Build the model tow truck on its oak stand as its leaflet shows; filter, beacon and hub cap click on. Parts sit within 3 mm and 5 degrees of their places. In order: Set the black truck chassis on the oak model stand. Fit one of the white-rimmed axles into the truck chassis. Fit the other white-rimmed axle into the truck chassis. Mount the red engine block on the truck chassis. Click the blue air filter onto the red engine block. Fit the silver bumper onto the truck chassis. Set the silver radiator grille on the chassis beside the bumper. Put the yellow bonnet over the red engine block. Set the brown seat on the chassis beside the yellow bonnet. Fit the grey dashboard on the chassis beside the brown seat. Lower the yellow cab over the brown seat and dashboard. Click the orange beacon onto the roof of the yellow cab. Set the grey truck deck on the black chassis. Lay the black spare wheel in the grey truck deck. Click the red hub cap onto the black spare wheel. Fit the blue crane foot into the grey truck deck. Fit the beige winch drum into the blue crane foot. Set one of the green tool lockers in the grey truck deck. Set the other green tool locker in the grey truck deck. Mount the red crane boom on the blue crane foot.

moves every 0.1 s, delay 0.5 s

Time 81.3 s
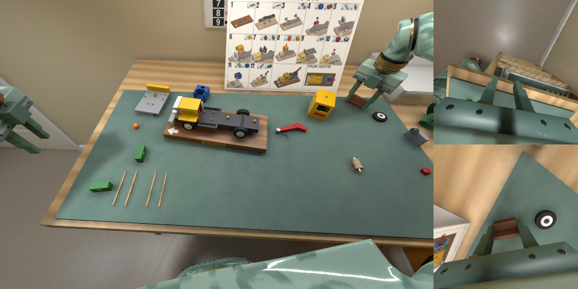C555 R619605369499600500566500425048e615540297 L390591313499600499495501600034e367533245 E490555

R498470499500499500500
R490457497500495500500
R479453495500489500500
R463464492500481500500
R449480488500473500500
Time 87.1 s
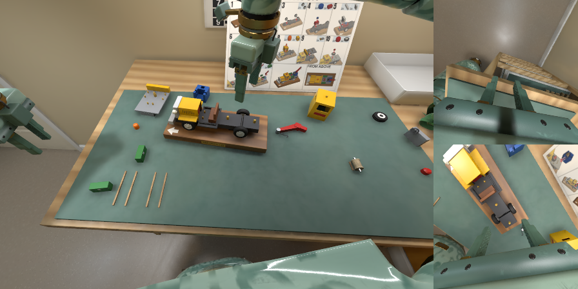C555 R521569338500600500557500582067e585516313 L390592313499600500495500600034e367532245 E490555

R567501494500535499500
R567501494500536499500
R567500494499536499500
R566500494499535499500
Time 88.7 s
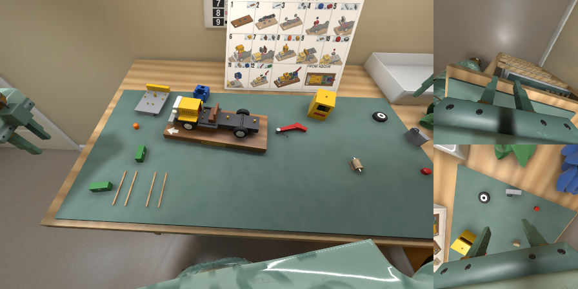C555 R631573331498600500546501411067e636535261 L390592313499600500495500600034e367532245 E490555

R500510499
hold
hold
hold
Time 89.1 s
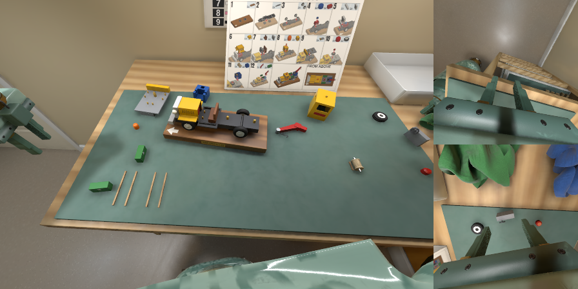C555 R644589330498600500522500403067e636537258 L390592313499600500495500600034e367532245 E490555

R500512500
R499523500500500499500
R499523500
R500516500
R500508500
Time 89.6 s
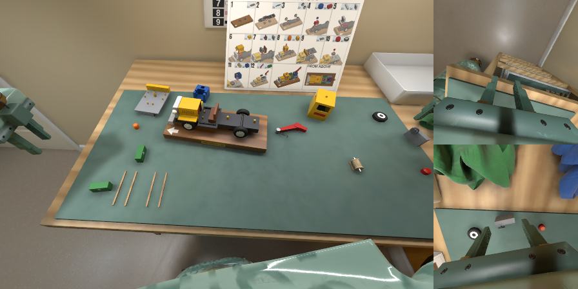C555 R644593330499600500522500403067e636538258 L390592313499600500495500600034e367532245 E490555

hold
hold
R500499499500500500460
R500499499500500500460
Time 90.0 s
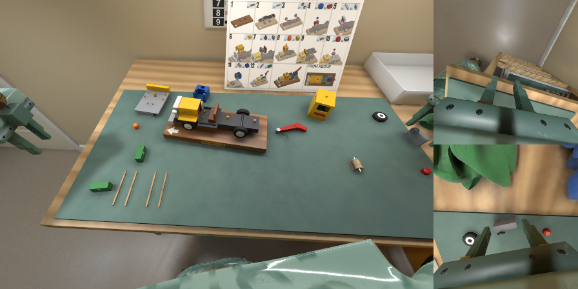C555 R644600330500600500522500403067e636538259 L390592313499600500495500600034e367532245 E490555

R501500500500500500460
R501500500500500500490
R500500499500500500490
R500500499500500500490
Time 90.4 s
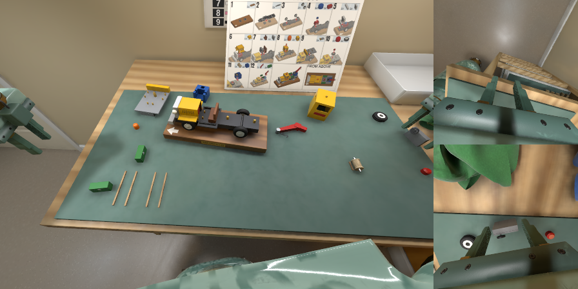C555 R644602330500600500522500402067e636538259 L390592313499600500495500600034e367532245 E490555

hold
hold
hold
hold
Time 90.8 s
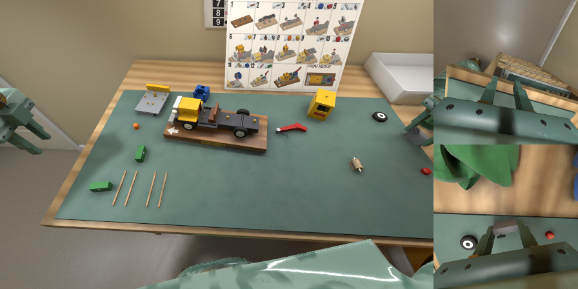C555 R644602330500600500522500402048e636538259 L390592313499600500495500600034e367532245 E490555

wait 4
R500486500
R499469500
R498452500
R495442500500498500500
R481444501499491501500
R465453503499482501500
R450471505499474500500
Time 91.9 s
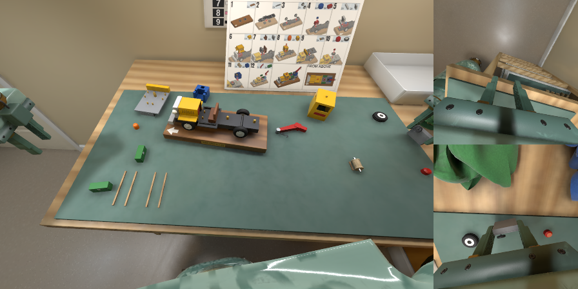C555 R644598330500600500522500403048e636538259 L390592313499600500495500600034e367532245 E490555

R440486506500469500500
R435495505500467501500
R434498505500467501500
R434499505500467501500
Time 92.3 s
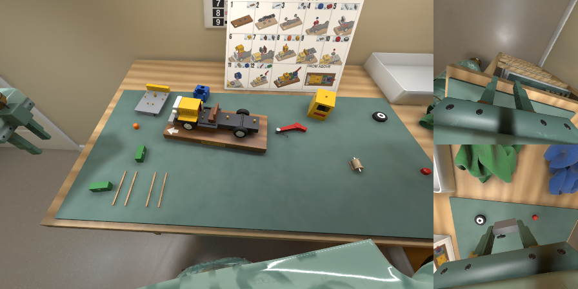C555 R639576331499600500531501405048e636536259 L390592313499600500495500600034e367532245 E490555

R434499505500466501500e489489527 Le500500501
R434500505500466501500
R434499505500466501500
R434500504500466501500
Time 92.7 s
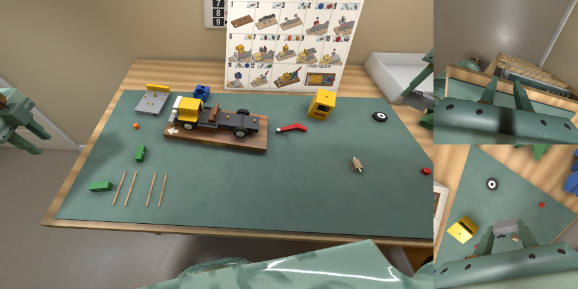C555 R614571332500600500569500428048e635534264 L390592313499600500495500600034e367532245 E490555

R434500504500466501500
R434499504500467501500
R434499505500467501500e464489539
R434500505500466501500e462489536
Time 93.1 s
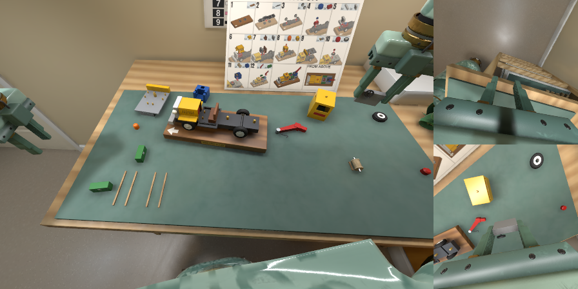C555 R587571334500600500595500469048e630530276 L390592313499600500495500600034e367532245 E490555

R434500504500466501500
R434500504500466501500
R434499504501467501500
R434499504501467502500
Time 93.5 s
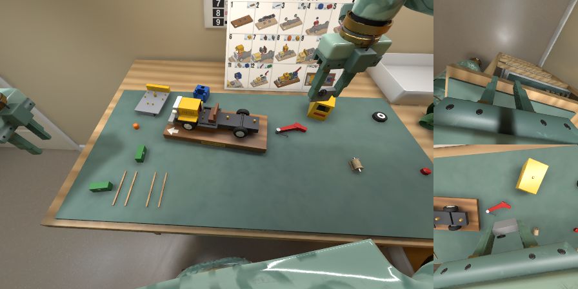C555 R559570336500600500599500517048e619527292 L390592313499600500495500600034e367532245 E490555

R434500504500466501500
R434502504500466501500
R437505504501468501500
R448517503501473501500
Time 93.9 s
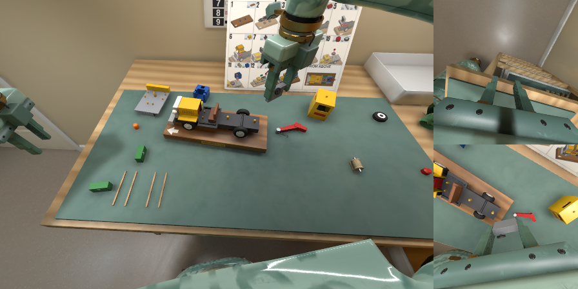C555 R532570338500600499579500562048e600522307 L390592313499600500495500600034e367532245 E490555

R462528502501480501500
R480531501501489501500
R493527500
R499516499
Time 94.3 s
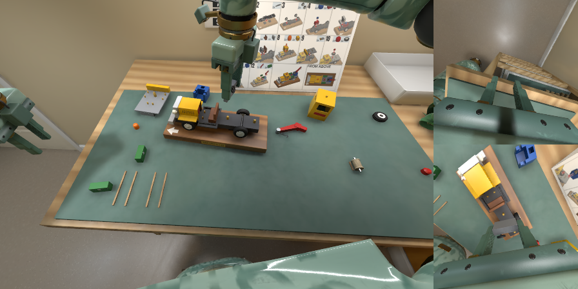C555 R505571340500600499541501591048e576519316 L390592313499600500495500600034e367532245 E490555

hold
hold
hold
R499501499
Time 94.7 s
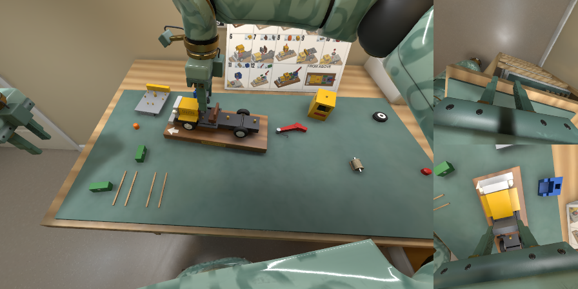C555 R492582341500600500518501598048e561524318 L390592313499600500495500600034e367532245 E490555

R498503500
R498504500
R499504500
R500504499
R500505499
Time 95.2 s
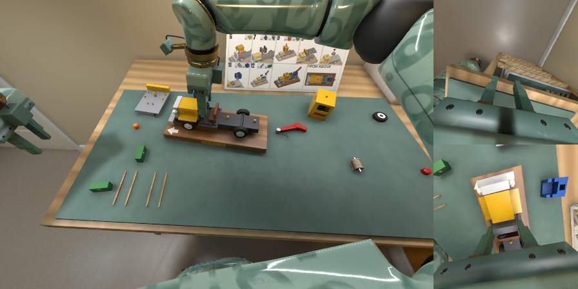C555 R491584341499600500518500598048e561526319 L390592313499600500495500600034e367532245 E490555

R501505500
R500505500
R500504499
hold
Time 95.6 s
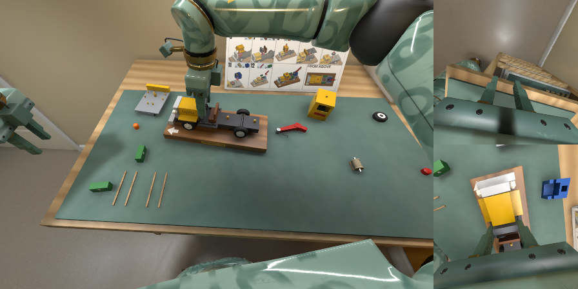C555 R491586341499600500518500598048e560527319 L390592313499600500495500600034e367532245 E490555

hold
hold
R501500500499500500515
R501500500499500500510
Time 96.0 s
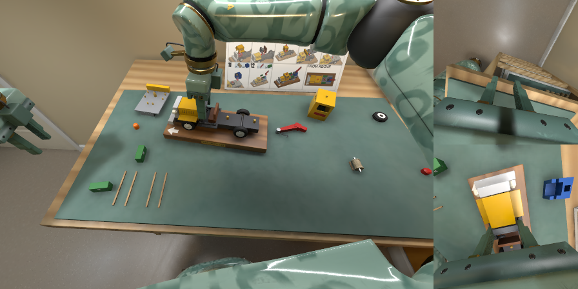C555 R491588341499600500518500598048e560529319 L390592313499600500495500600034e367532245 E490555

R500500499500500500500
R500499499
R500491499
R500477500
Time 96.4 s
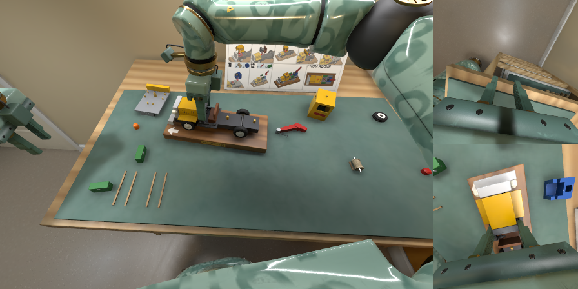C555 R491589341499600500518500598048e560529319 L390592313499600500495500600034e367532245 E490555

R508466501
R522460504500502500500
R538466507500503500500
R552482510500504500500
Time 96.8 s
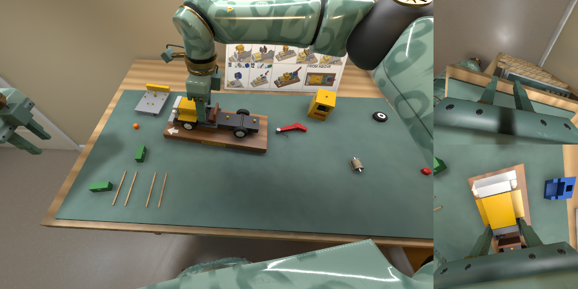C555 R491589341499600499518501598058e560529319 L390592313499600500495500600034e367532245 E490555

R561495511499505500533
R563500511499506500500
R563500511500506499500
R563500511500505499500
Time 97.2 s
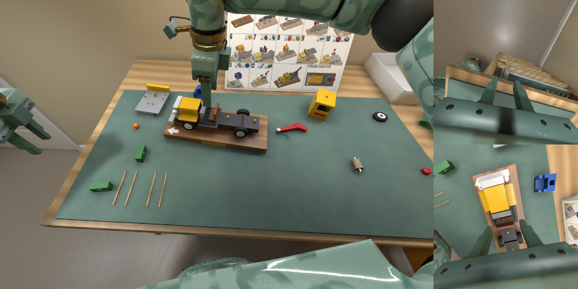C555 R497574342499600500519500598058e564522318 L390592313499600500495500600034e367532245 E490555

R563500511500505499500
R564500511500505499500
R564500511500505499500
R563500511500506499500
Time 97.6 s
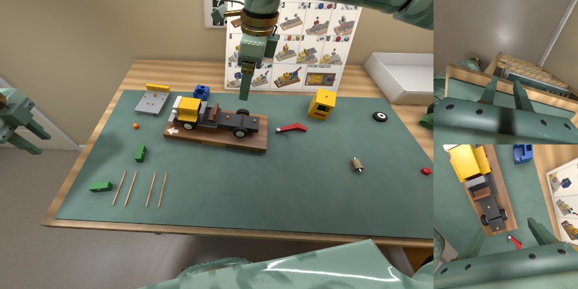C555 R522572347499600499527501596091e584519314 L390592313499600500495500600034e367532245 E490555

R563500512500506499500
R563501512500505499500
R556510510500504499500
R542524507500504499500
